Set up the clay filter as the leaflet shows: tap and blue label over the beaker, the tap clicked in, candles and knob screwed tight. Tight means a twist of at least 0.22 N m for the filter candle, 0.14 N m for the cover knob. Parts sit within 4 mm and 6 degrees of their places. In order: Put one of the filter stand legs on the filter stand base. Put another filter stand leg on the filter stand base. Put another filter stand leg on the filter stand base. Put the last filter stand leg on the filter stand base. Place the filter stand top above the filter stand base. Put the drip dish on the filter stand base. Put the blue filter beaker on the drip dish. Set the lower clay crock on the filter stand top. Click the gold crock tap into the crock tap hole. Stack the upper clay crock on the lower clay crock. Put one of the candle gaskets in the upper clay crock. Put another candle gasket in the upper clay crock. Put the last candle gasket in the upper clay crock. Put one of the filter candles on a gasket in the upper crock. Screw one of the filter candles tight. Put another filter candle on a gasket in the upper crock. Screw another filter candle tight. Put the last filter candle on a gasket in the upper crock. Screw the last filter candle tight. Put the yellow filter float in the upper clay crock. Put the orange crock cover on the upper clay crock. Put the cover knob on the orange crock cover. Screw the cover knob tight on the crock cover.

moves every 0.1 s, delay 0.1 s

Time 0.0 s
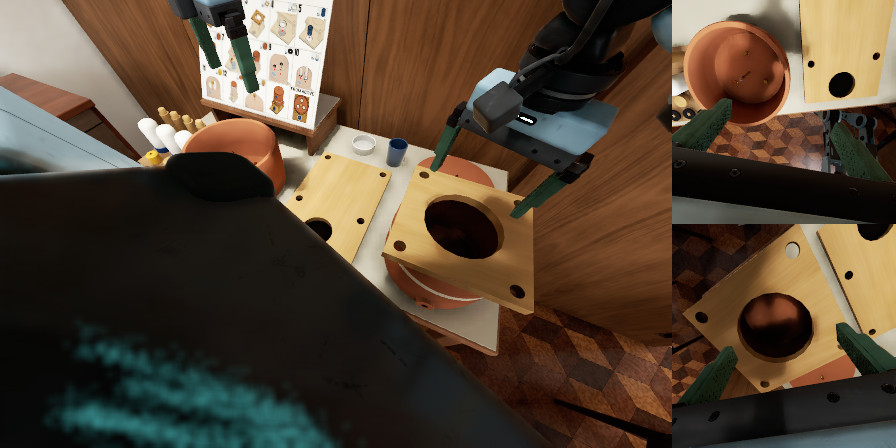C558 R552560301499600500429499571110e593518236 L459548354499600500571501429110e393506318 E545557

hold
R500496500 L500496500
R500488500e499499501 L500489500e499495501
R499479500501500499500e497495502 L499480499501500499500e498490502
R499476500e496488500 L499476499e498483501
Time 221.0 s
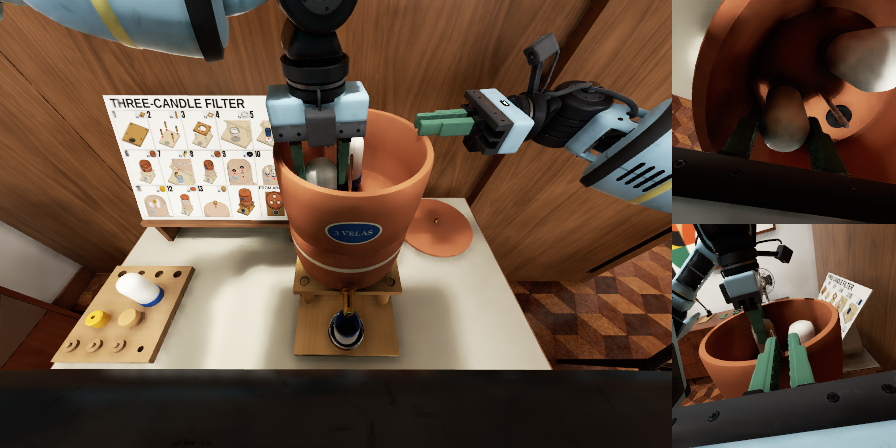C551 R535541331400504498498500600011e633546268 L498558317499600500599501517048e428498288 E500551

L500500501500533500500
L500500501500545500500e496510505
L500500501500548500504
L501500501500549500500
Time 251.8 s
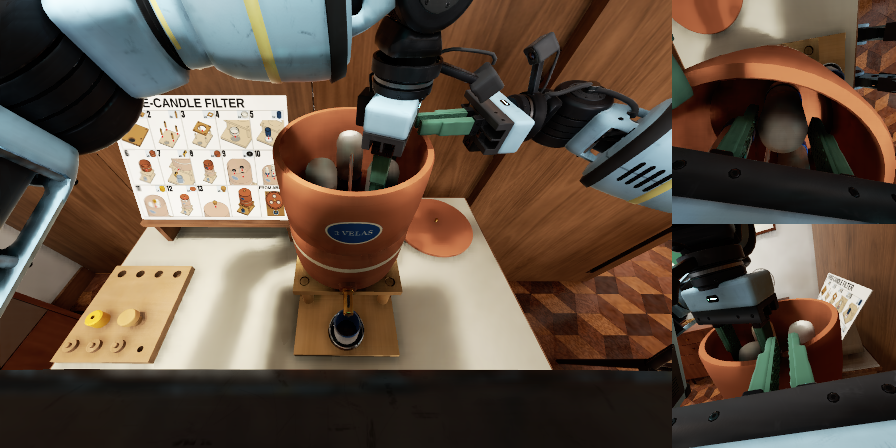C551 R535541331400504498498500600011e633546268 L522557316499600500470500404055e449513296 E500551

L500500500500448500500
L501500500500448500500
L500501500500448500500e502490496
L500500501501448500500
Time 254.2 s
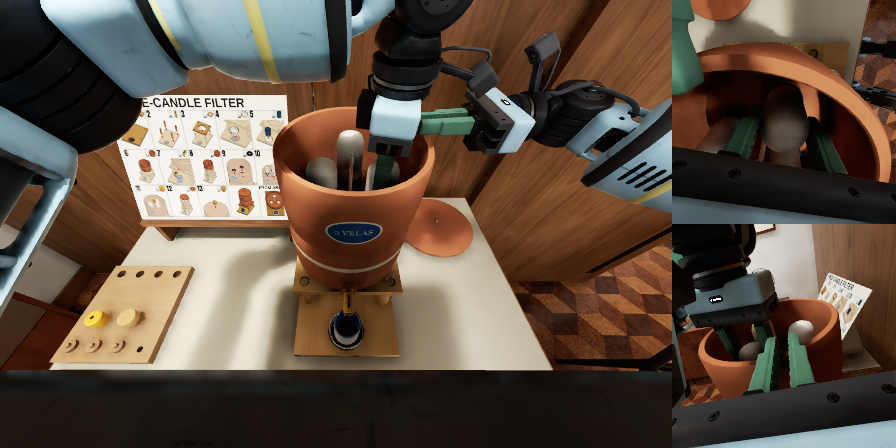C551 R535541331400504498498500600011e633546268 L521558316499600501466500406047e449513296 E500551

L501500499499551500500
L501500499499551500500e501506502
L501500499499552501500
L501500499499552501500
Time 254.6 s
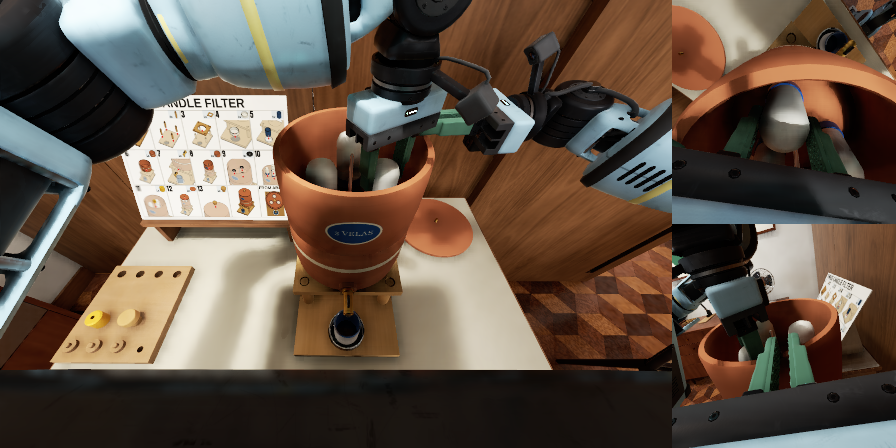C551 R535541331400504498498500600011e633546268 L521558317499600501406499466048e449517297 E500551

L500500499499549501500e502506502
L500500499499533500500
L500500500499516501500
hold
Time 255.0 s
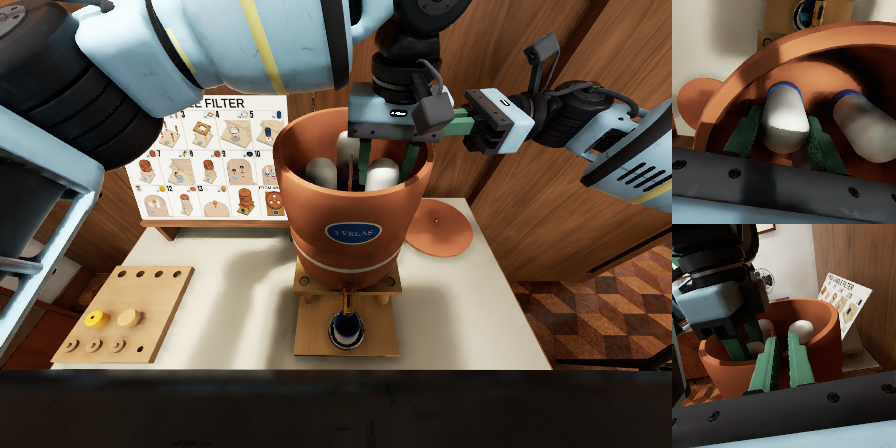C551 R535541331400504498498500600011e633546268 L521558316499600500401499513048e449519298 E500551

L500500500500502500500
hold
hold
L500500500500521500500
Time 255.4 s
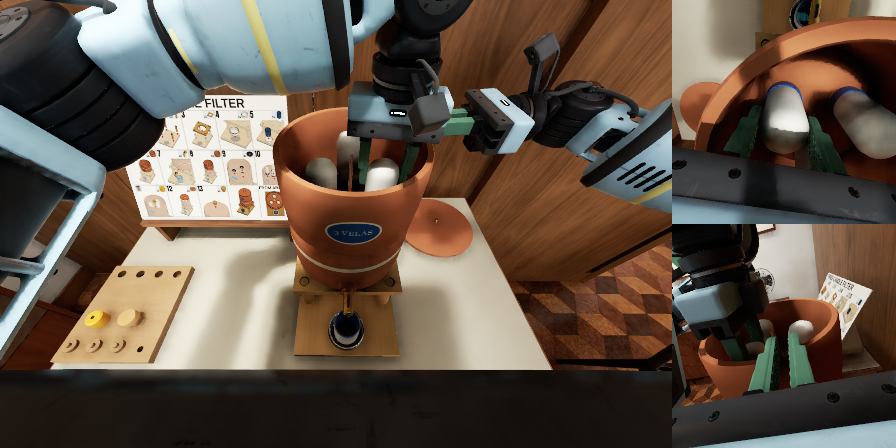C551 R535541331400504498498500600011e633546268 L521558316499600500401499516047e449519298 E500551

L500500500500538500500e501503501
L500500500499530500500
L500500501499515501490
L501500501500505501504
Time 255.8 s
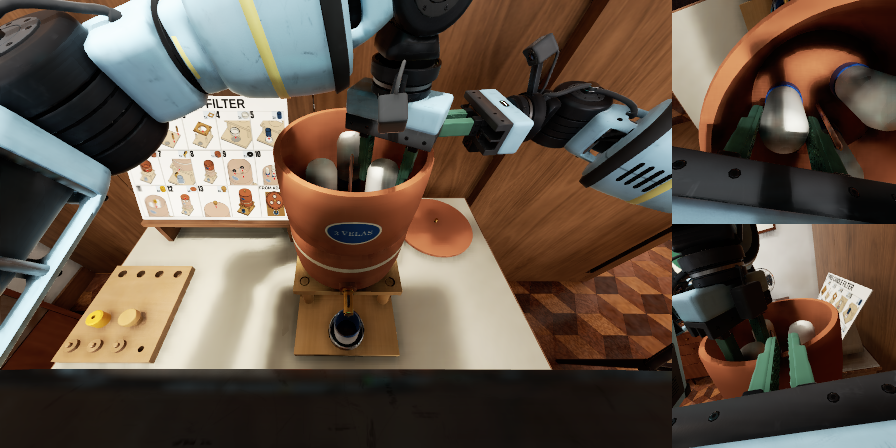C551 R535541331400504498498500600011e633546268 L521558316499600500414499551047e449521298 E500551

L501500500500503500500
hold
hold
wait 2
R505498500 L500500500500501500511
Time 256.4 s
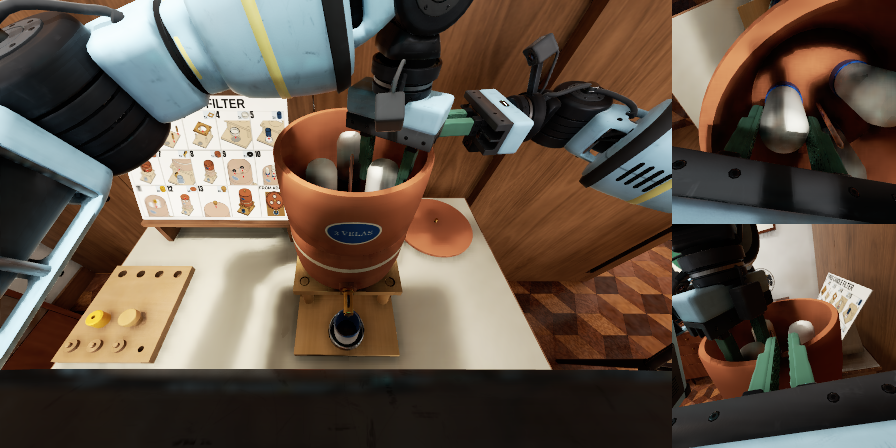C551 R535541331400504498498500600011e633546268 L522558316499600500415499553047e450521298 E500551

R512492500500500499519
R521489502500500498500
R527495503500500496500 L500499500
R526509505500500492500 L500491500e500489497
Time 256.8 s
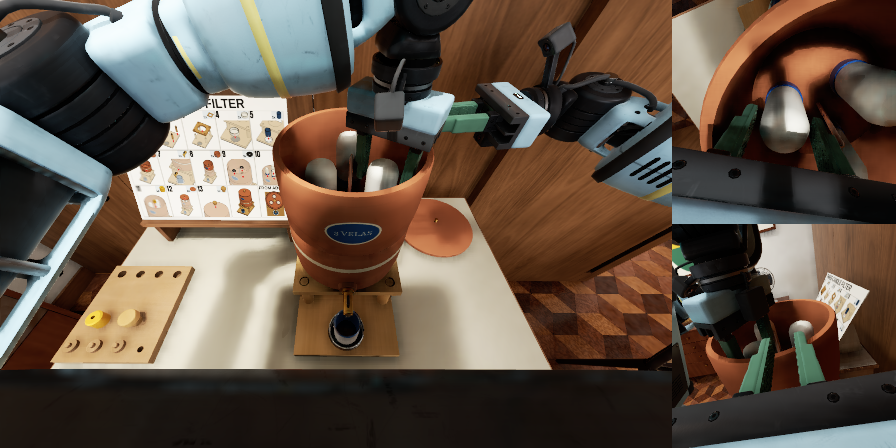C551 R542538331400507498498500600030e635544265 L521558316499600500415499553058e449521298 E500551

R522524508500500487500e501496499 L500480501e502478493
R518534511500500484500e498494503 L500468501e505475491
R515541512500500482500 L499462500500500500488e507475490
R513539512501500481500 L494460499500499500500e501472488
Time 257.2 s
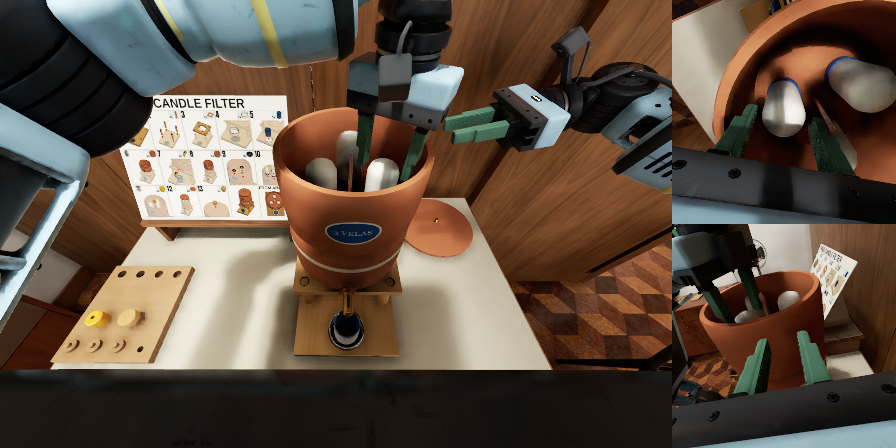C551 R551548334403523498498500600030e635542265 L521550316499600500415499553058e450513296 E500551

R513542512500501481500 L485467497500497500500e490472488
R514540513501501481500 L471478494500494500500e474479492
R515541513501500480500 L459489492500492500500e458490496
R515541512500500480500 L451496491500491500500e451497497
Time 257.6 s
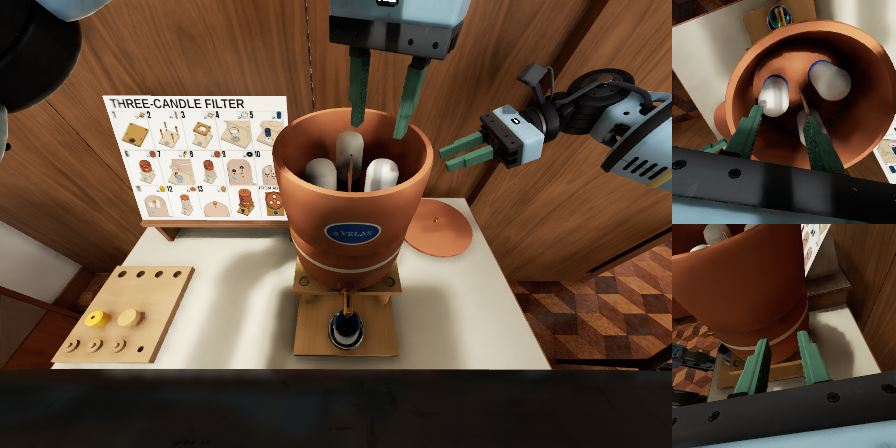C551 R557565340413550499499500600030e632540269 L515535315499600500413499549046e445502291 E500551

R515539512500501481500 L449498490500490500500e448500494
R516541512500501481500 L449501489499489500500e449503492
R516539512501500481500 L449500489499489500500e450504489
R516539512500500481500 L448500490500490500500e451504485
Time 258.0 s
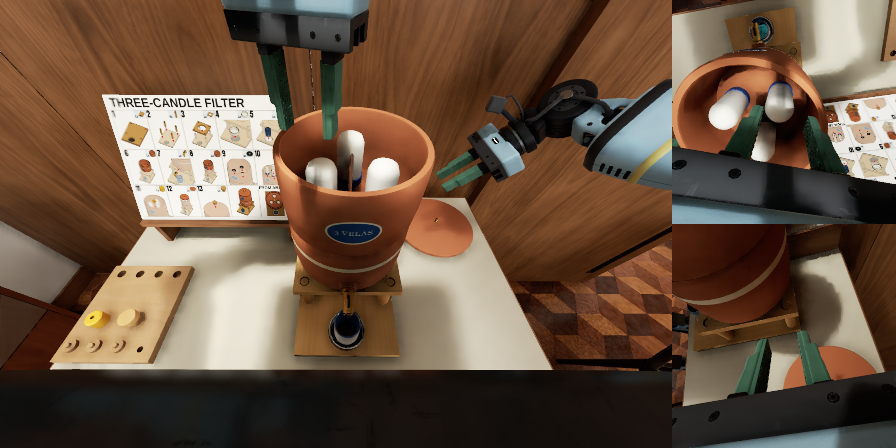C551 R564586346434575500500500600030e627539275 L490534310499600500406499534046e417502287 E500551

R516539513500501481500 L448502490500490500500e454506483
R517539513500500480500 L450507490499490500500e456510482
R517538512501500480500 L453513491499490501500e458513481
R517538512501501481500 L457522492499491501500e461518482
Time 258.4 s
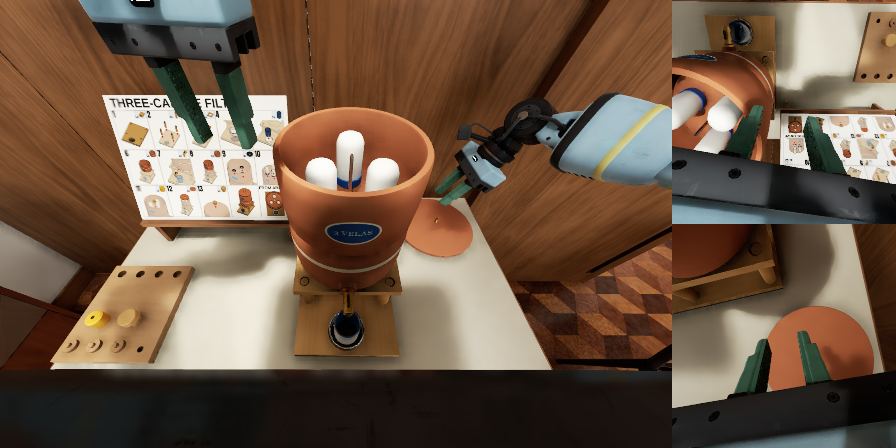C551 R571601351455590500500500600030e622539280 L470535306500600500402500521046e401505281 E500551

R517537512500501481500 L460528492500492500500e462521480
R517536512500500481500 L460532492500492500500
R516534511500500482500 L460534492500492500500
R513528510500500485500 L461534492500492500500
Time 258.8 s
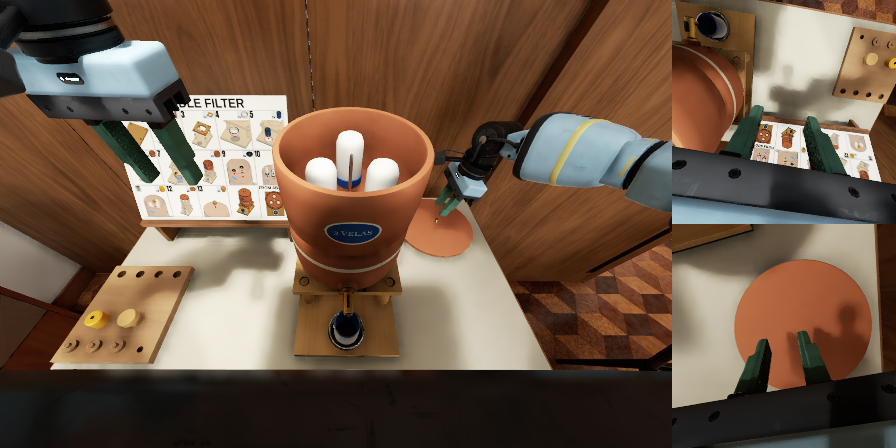C551 R578618356483599500501500600030e613542287 L451547302500600500400500507046e384514272 E500551

R509521507501500489500 L461534492500492500500
R505512503501500494500 L461533492500493500500e473523468
R502503501 L461533492500493501500e475522466
L461533493500492501500e479521466
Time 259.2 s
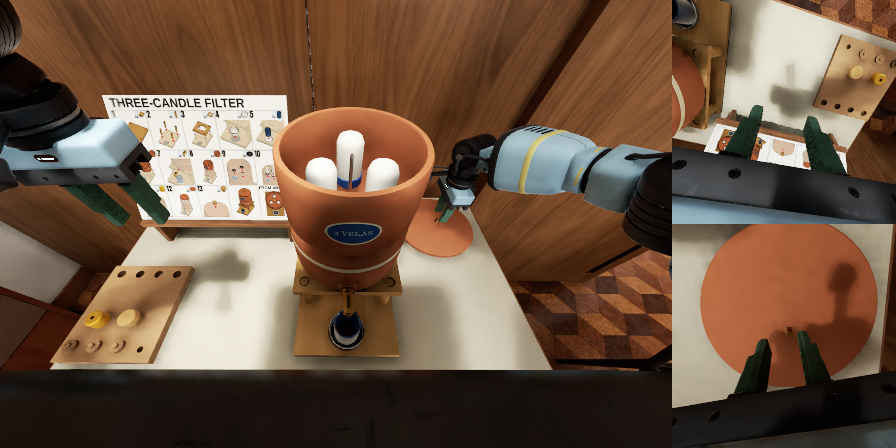C551 R583627359500600500501500600030e606545291 L434562299500600500400500495046e370525259 E500551

R500500500 L461534493500492500500
L461534492500492500500
L461534492500492500500
L461533492500492500500
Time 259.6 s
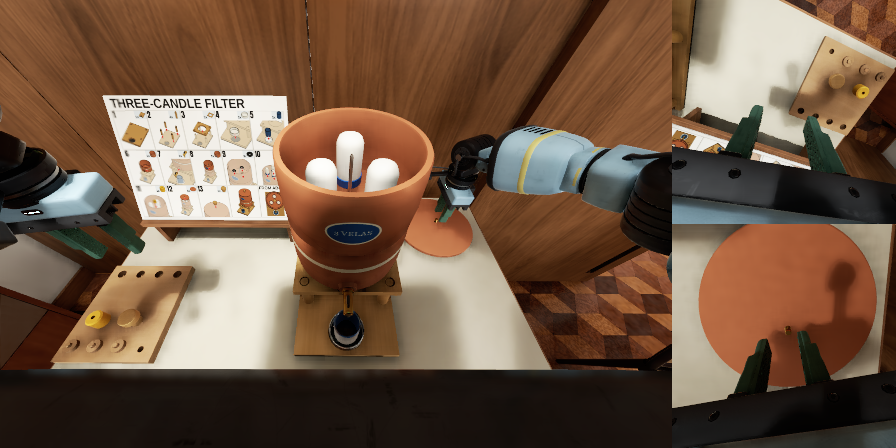C551 R583628360500600500501500600030e606545291 L416578296500600500401500483046e361535243 E500551

L461533493500492500500
L461533493500492500500
L461533492501492501500
L461534492501492501500
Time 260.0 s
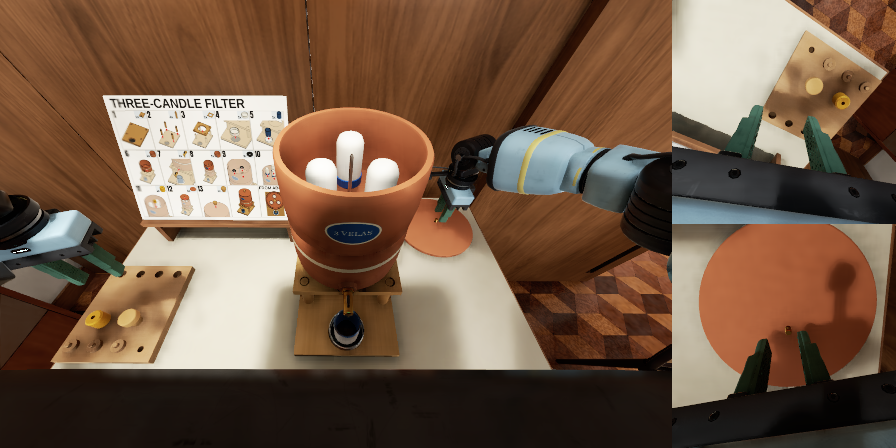C551 R583627360500600500501500600030e606545291 L397595292500600499405500470046e357543224 E500551

L461534493500492500500
L461534493500492500500
L461533493501492500500
L465534493501493500500e501503488
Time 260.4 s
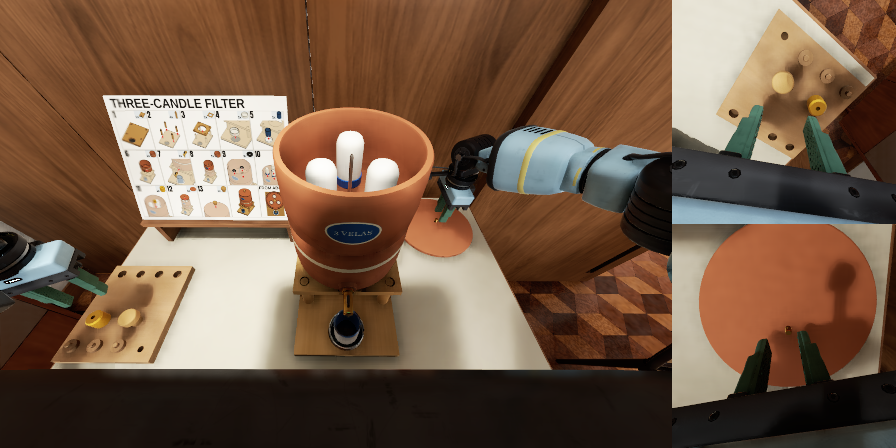C551 R583627360500600500501500600030e606545291 L381608289500600500409500460046e357544216 E500551

L470535494500494501500e500503494
L480531496500496501500e500502501
L490524498e500501504
L496514499e500501503
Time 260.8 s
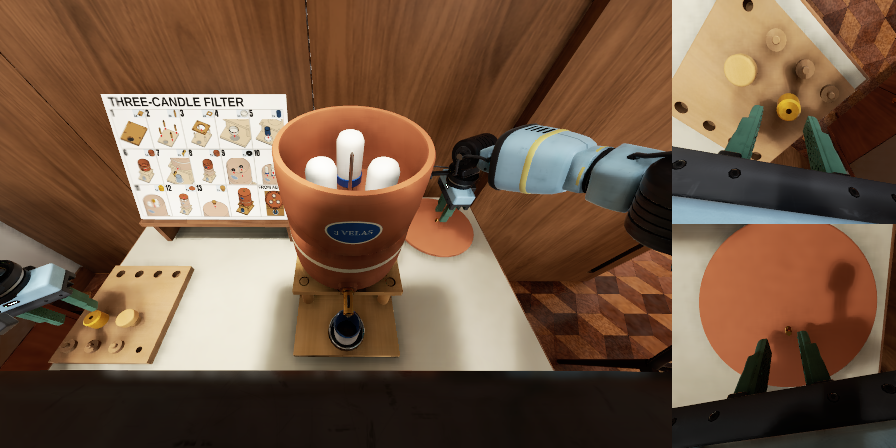C551 R583626359500600500501500600030e606544290 L368622286500600500413500451046e357544213 E500551

L499505500500499500500e500500501
Le501500500
hold
hold
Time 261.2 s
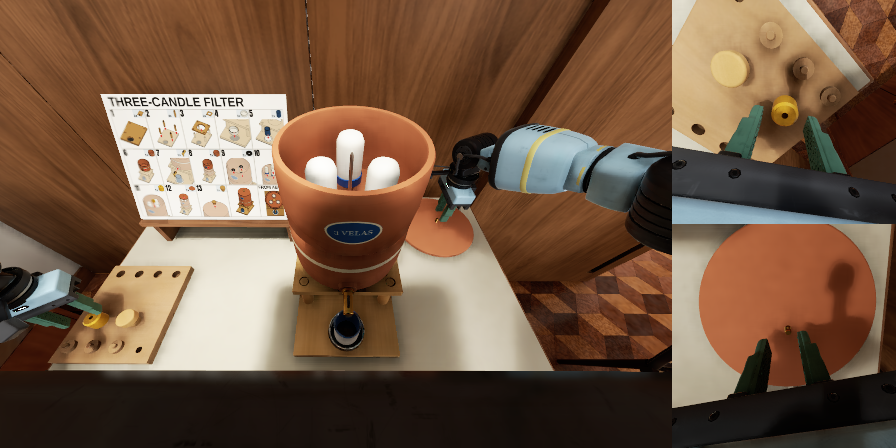C551 R583626359500600501501499600030e606544290 L367626286500600500413500451046e357544214 E500551

L500507499
L500515499
L499518499
L499515499
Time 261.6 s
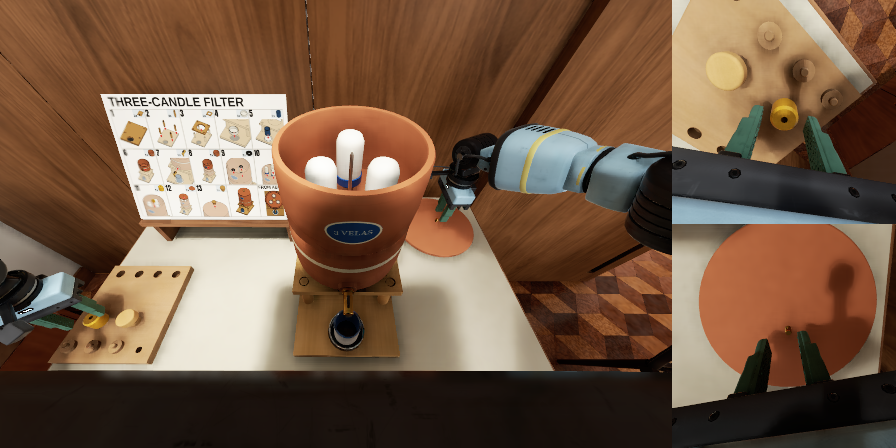C551 R583626359500600500501500600030e606544290 L367629285500600500413500451046e357544215 E500551

L500508500
hold
L500500500
L500500500500500500475
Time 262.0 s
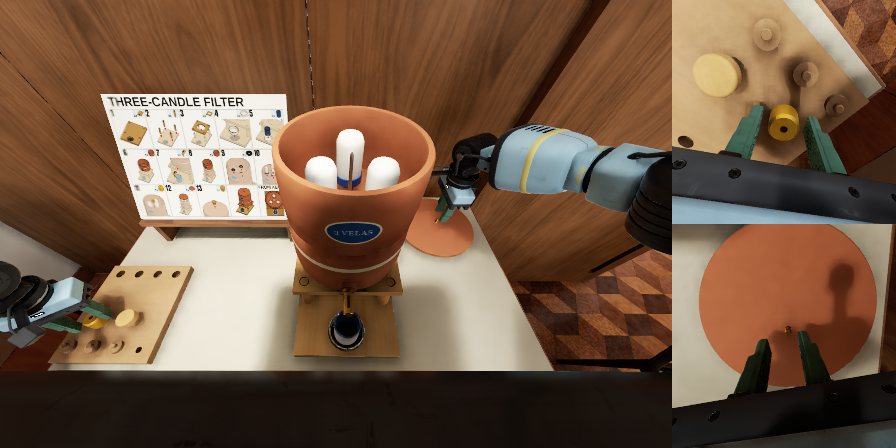C551 R583626359500600500501500600030e606544290 L367633285500600500413500451046e357544217 E500551

hold
hold
hold
L500499500
L502492500
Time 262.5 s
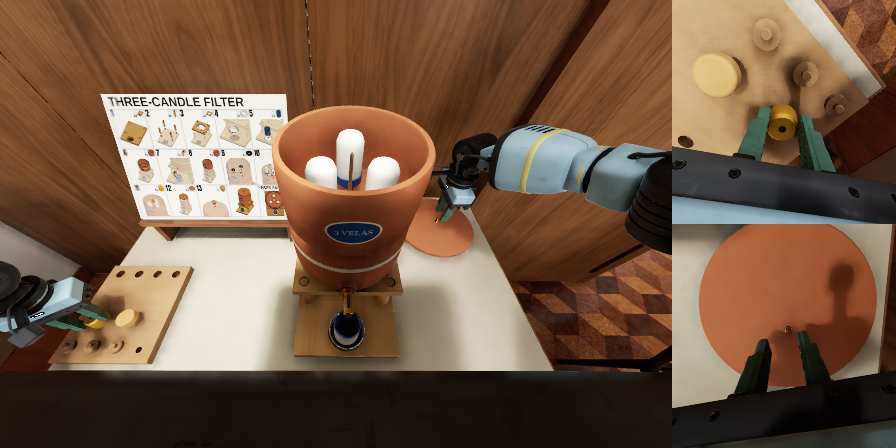C551 R583626359500600500501500600030e606544290 L367633285500600500413500451031e357544216 E500551

L505484501
L513475503500499500500
L523467506500498500500
L532464508500497500500
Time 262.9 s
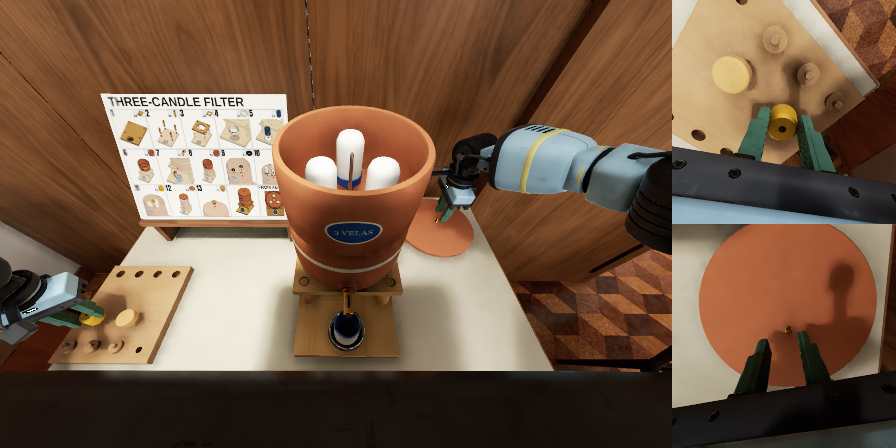C551 R583626359500600500501500600030e606545290 L370626286500600500413500450031e357544215 E500551

L538465510500496499500
L540466511499495499500
L540466510499496500500
L541466510500496500500
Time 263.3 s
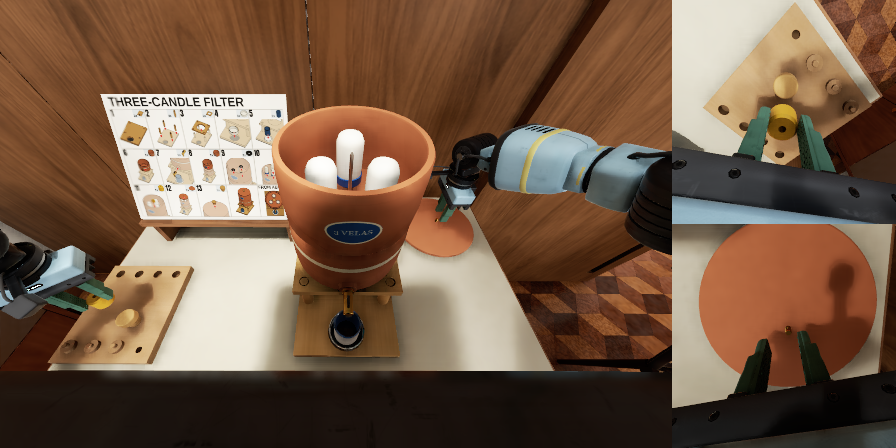C551 R583626359500600500501500600030e606545290 L388608290500600500417500444031e357543222 E500551

L541466510500496499500e502493530
L541466510499496499500e503490534
L541467511499496500500e506487537
L540468510500496500500e509487538
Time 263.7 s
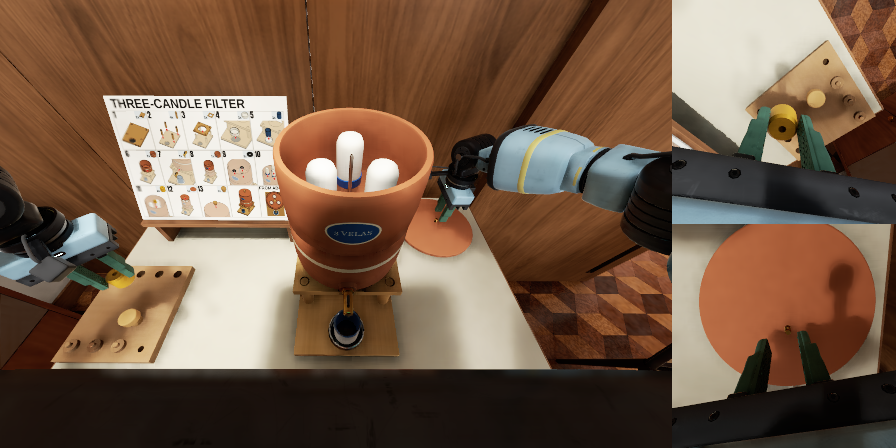C551 R583627360500600501501499600030e606545291 L404596295500600501420500440031e358542233 E500551

L540466510500496499500e512484538
L541466510500496499500e514481539
L541465511500496500500e518480540
L540466510499496500500e522480539
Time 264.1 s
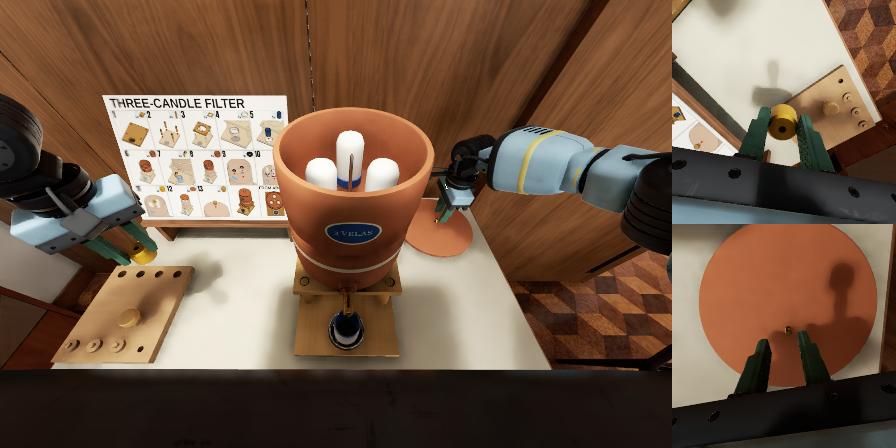C551 R583627360500600500501500600030e606545291 L422581299500600501424501435031e364534249 E500551

L541466511500496499500e523478535
L541467511500495499500e527477534
L541466510500495500500e530475532
L541466510500496500500e532475529
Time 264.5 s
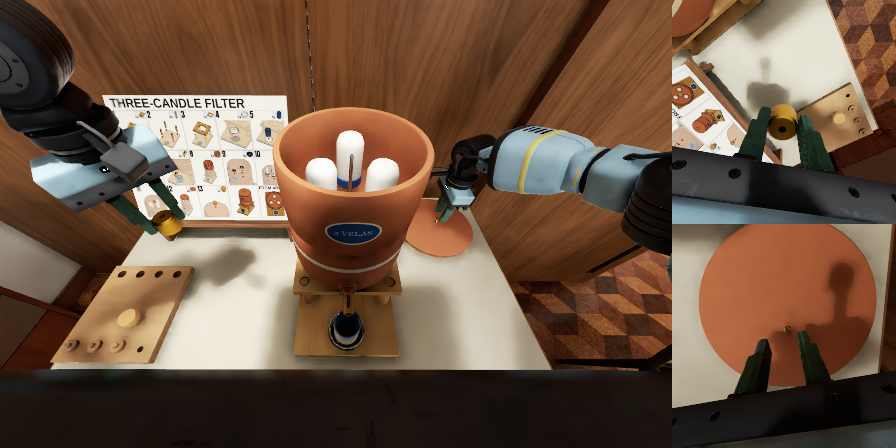C551 R583627359500600500501500600030e606545291 L443563305500600500430500429031e378521269 E500551

L540466511500496500500e534475526
L540467511500496500500e537476524
L541466510500496500500e539476521
L541467510500496499500e539477517
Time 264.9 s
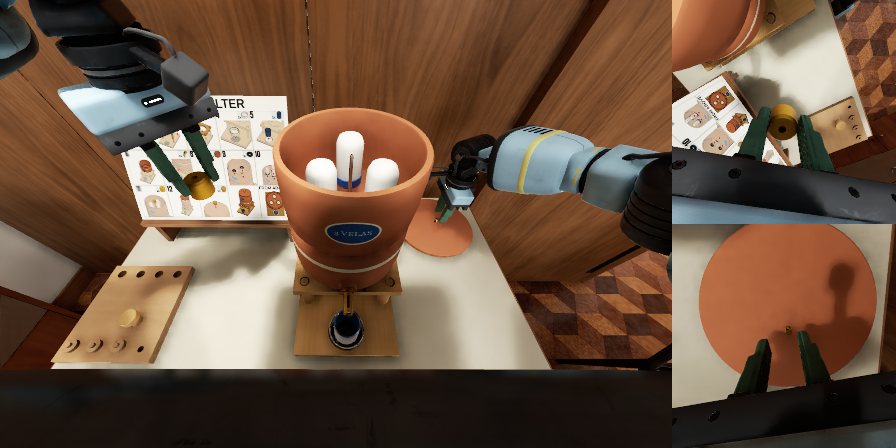C551 R583627360500600500501500600030e606545291 L458550309500600501434500425031e390513278 E500551

L541468511501496499500e541477514
L543474511501496500500e544480513
L546482512500495500500e546485513
L549492513500495500500e548489512
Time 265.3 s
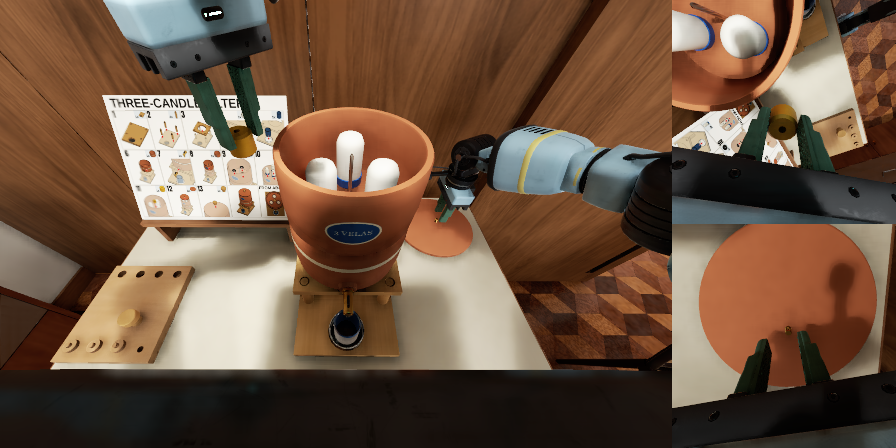C551 R583627359500600500501500600030e606545291 L477536313500600501438500421031e409503285 E500551

L550501514500495500500e548493510
L550508513501495499500
L548510512501495499500
L538511510500496500500
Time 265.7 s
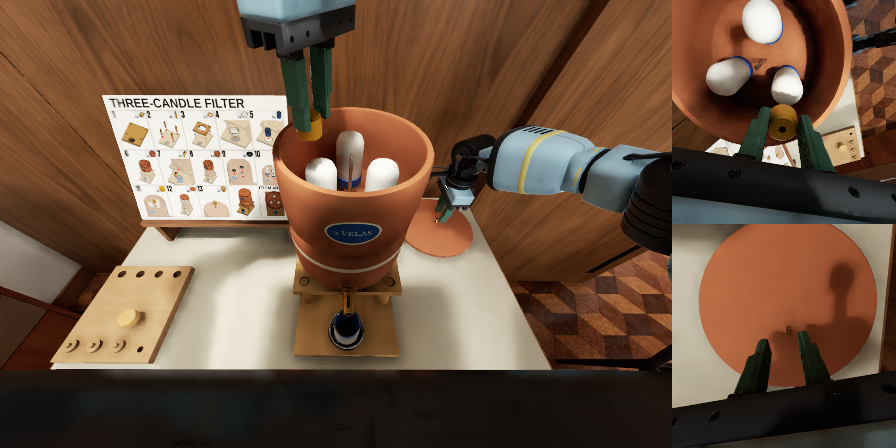C551 R583627359500600500501500600030e606545291 L499535319500600500445500416031e431500289 E500551

L526510508501497500500
L513506504
hold
hold
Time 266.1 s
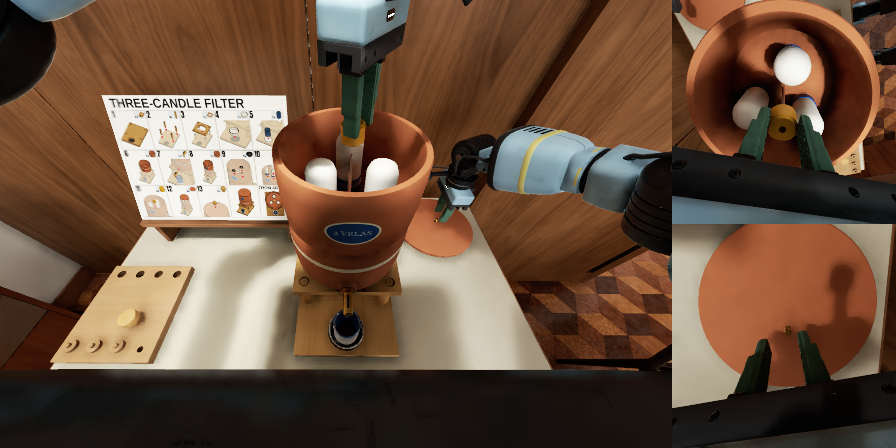C551 R583627359500600500501500600030e606545291 L512539322499600501449501414031e443502291 E500551

hold
L500508500
L500516500499500501500
L499521500e497506503
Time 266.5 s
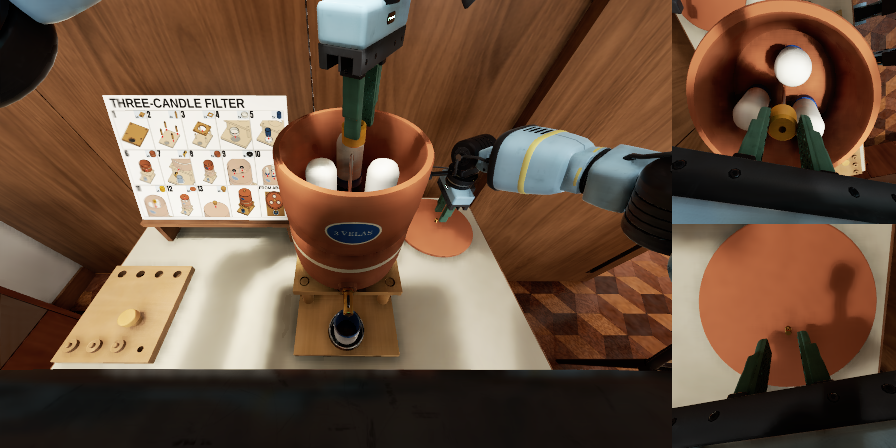C551 R583627360500600500501500600030e606545291 L512541322500600501449501414031e443503292 E500551

L499524500
L499526500
L500526500
L500526500
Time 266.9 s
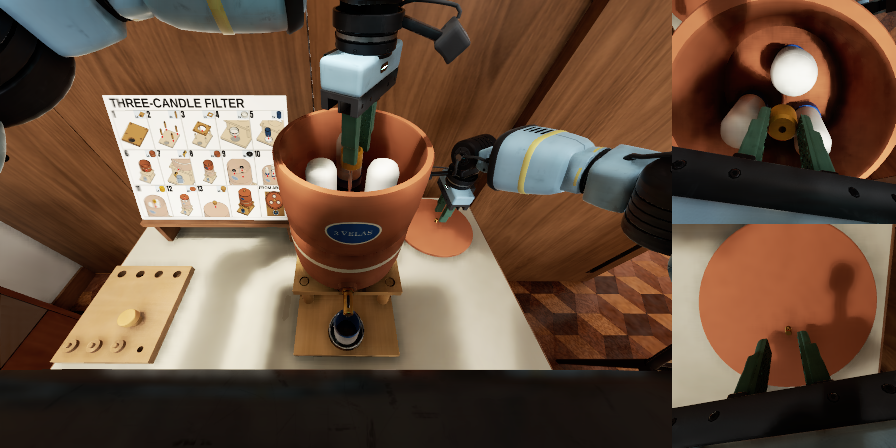C551 R583627359500600500501500600030e606545291 L511551322499600500449500414031e441507294 E500551

L500526500
L500525500e497510504
L500523500e499507503
L500520500
